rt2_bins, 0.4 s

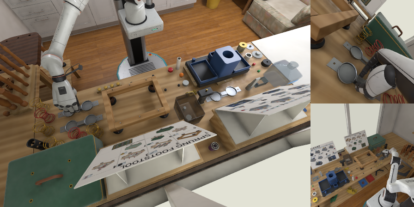R 612 -573 23, -1 -14 -99, 100 -4 -1, 7, tips 21 47 177, 22 88 179, 9 62 106, -14 57 94, -30 55 85. Base. Camera 1149 -249 798, -44 15 -89, 36 93 -2

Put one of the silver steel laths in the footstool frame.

0 128 128 135 128 128 128 255 131 152 117 132 105 116 128 128 122 128 128 123 129 129 123 128 128 128
